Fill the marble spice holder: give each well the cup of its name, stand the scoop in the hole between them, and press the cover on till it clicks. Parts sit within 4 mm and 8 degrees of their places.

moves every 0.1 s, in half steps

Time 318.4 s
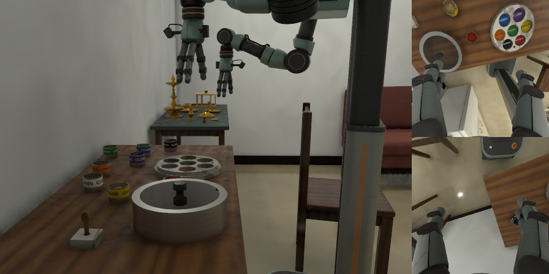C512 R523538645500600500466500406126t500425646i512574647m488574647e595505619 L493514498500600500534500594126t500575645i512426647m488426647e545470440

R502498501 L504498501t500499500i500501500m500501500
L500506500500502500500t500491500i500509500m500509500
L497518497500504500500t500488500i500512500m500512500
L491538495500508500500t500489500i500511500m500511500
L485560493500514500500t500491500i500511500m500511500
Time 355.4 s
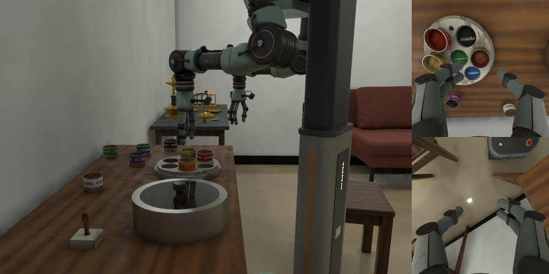C512 R540572666500600500438500422062t500459646i512539646m488539646e600505616 L485563527500600500485500401061t500540645i512461646m488462646e542496472

hold
hold
R500496498 L502500500
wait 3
B501501503
B503504511
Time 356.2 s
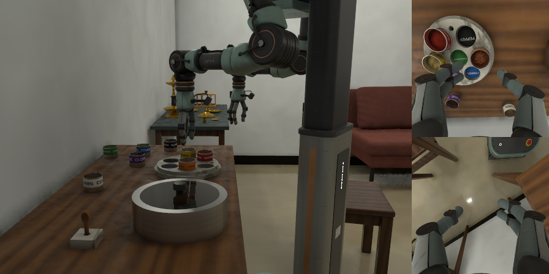C512 R539572666500600500438500422062t500459646i512539646m488539646e600505616 L485563527500600500486500401061t500540645i512461646m488462646e542496472

B506508523
B508512536
L496502496 B510516547
B513520558
B515523566
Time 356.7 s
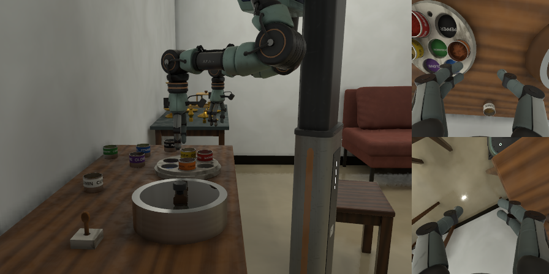C512 R511572656500600500451500413062t500459646i512539646m488539646e582505616 L480563510500600500502500400061t500540645i512461646m488462646e545496466

B516525572
B516527578
B517527579
B517527580
B517528580
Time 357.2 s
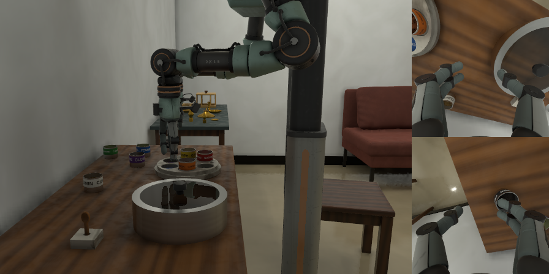C512 R466572627500600500478500402062t500459646i512539646m488539646e546505609 L477563478500600500530500405061t500540645i512461646m488462646e552496455

B516526575
B515523568
B513521561
B511518553
B509514543
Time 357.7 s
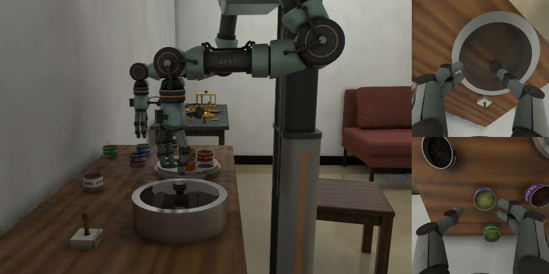C512 R437572595500600500501500400062t500459646i512539646m488539646e518505595 L482563453500600501551501414061t500540645i512461646m488462646e561496446

B507509530
B504506518
R502500504
hold
hold
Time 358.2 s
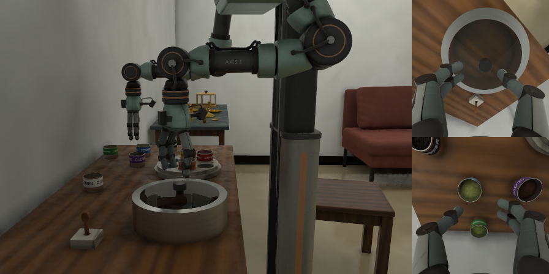C512 R433572589500600500505500400062t500459646i512539646m488539646e512505591 L484563448500600500554501416061t500540645i512461646m488462646e563496445

hold
hold
hold
hold
hold
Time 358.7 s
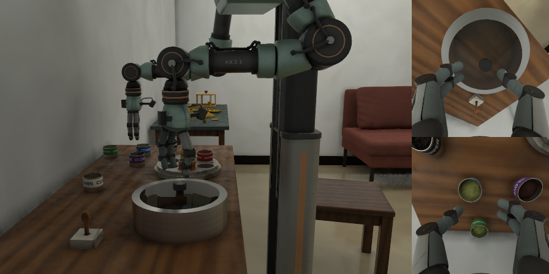C512 R433572589500600500505500400062t500459646i512539646m488539646e512505591 L484563448500600500554501416061t500540645i512461646m488462646e563496445

hold
R490498502500498500500
R475498502
R451498503500496500500
R435500502500492500500
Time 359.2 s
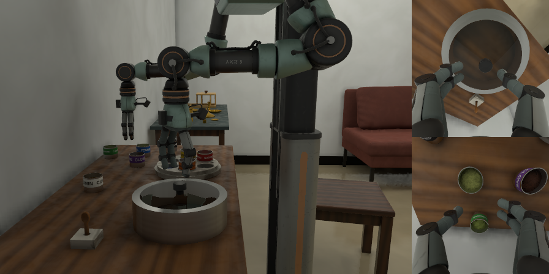C512 R426572589500600500507500400062t500459646i512539646m488539646e506504590 L484563448500600500554501416061t500540645i512461646m488462646e563496445

R424500503500490500500
R422502505500492500500
R438506505499494502500
R458514503
R480520502
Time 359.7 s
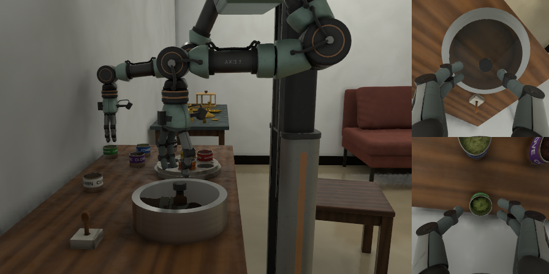C512 R410575590501600499513499401062t500459646i512539646m488539646e488499588 L484563448500600500554500416061t500540645i512461646m488462646e563496445

R492520501502500501500
R498518499
R498510499
R500504500
hold
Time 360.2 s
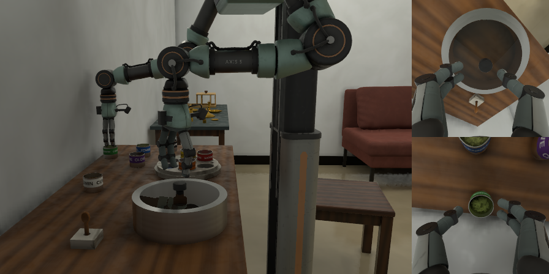C512 R409578590500600500513500401062t500459646i512539646m488539646e485498587 L484563448500600500554501416061t500540645i512461646m488462646e563496445

hold
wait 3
R503498503
hold
hold
hold
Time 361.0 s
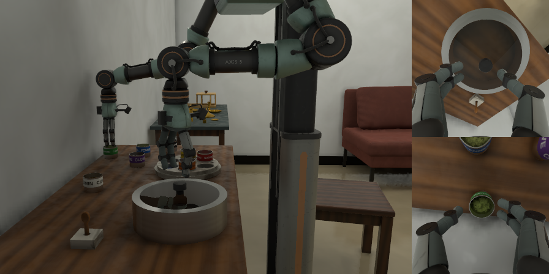C512 R409578590500600500513500401062t500459646i512539646m488539646e485498587 L484563448500600500554501416061t500540645i512461646m488462646e563496445

R497518497
R493534496
R495534496
R498520499
R502510501
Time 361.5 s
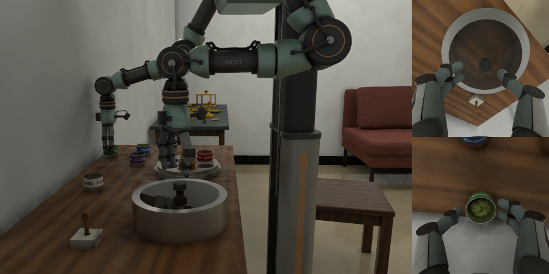C512 R408585590500600500513500401062t500459646i512539646m488539646e481496586 L484563448500600500554500416061t500540645i512461646m488462646e563496445

hold
R503498500
hold
hold
hold
Rt500505500i500495500m500495500
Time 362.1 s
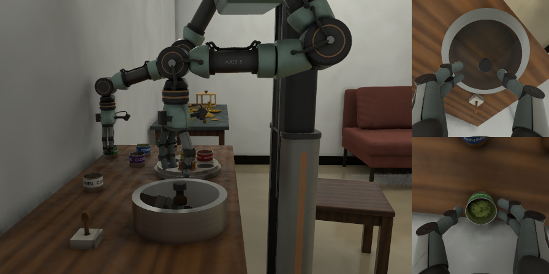C512 R408585590500600500513500401062t500460646i512539646m488539646e481496586 L484563448500600500554501416061t500540645i512461646m488462646e563496445

hold
Rt500505500i500495500m500495500
Rt500505500i500495500m500495500
Rt500505500i500495500m500495500
Rt500505500i500495500m500495500
Rt500501500i500500501m500499500
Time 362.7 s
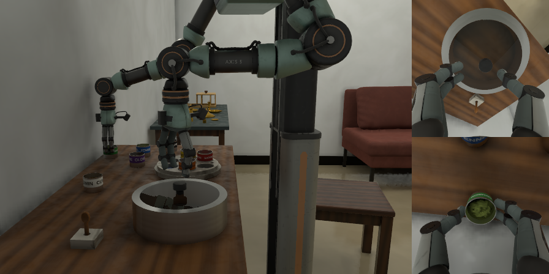C512 R408585590500600500513500401049t500466646i512532647m488532647e481496586 L484563448500600500554501416061t500540645i512461646m488462646e563496445

Rt500506498i500496499m500496499
Rt500512497i500492498m500492498
Rt500517496i500487497m500488498
R502490501500498500500
R503478500500496500500t500516496m500488497
R511464499500492500500i500487497m500487497
R525450498500484500500
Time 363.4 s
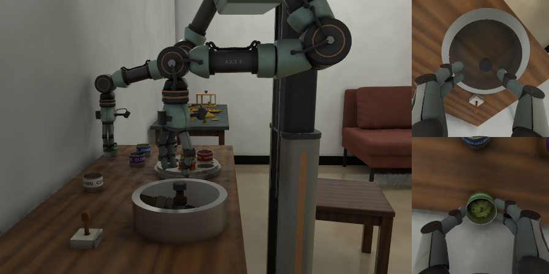C512 R408581590500600500516500401045t500469645i512531646m488531646e484497586 L484563448500600500554500416061t500540645i512461646m488462646e563496445

R551446496500478500500
R576448491500474500500
R595460487500470500500
R604472486498468499500
R609480485498468499500
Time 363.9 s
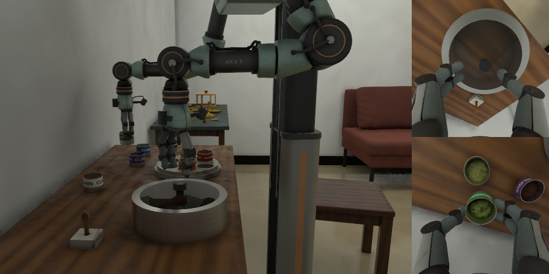C512 R427570587500600500539500408045t500469645i512531646m488531646e507504589 L484563448500600500554501416061t500540645i512461646m488462646e563496445

R614484486500468500500
R611486487500468500500
R600488488500470500500
R580490489498476499500
R566492490498482499500
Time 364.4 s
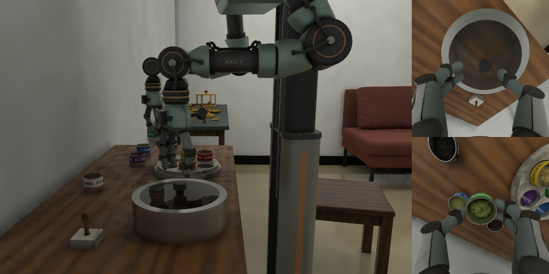C512 R454567584500600500562500421045t500469645i512531646m488531646e533504591 L484563448500600500554501416061t500540645i512461646m488462646e563496445

R548494493501486498500
R529496496501492498500
R517498499500496500500
hold
hold
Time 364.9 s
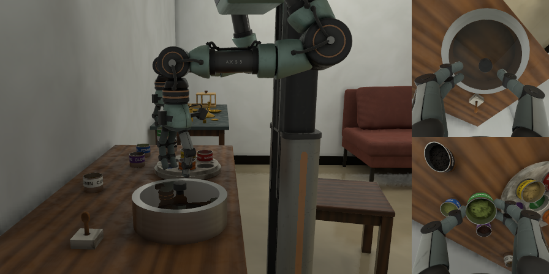C512 R461566583500600500567500426045t500469645i512531646m488531646e540502591 L484563448500600500554501416061t500540645i512461646m488462646e563496445

hold
hold
hold
R500500500
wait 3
B498503500
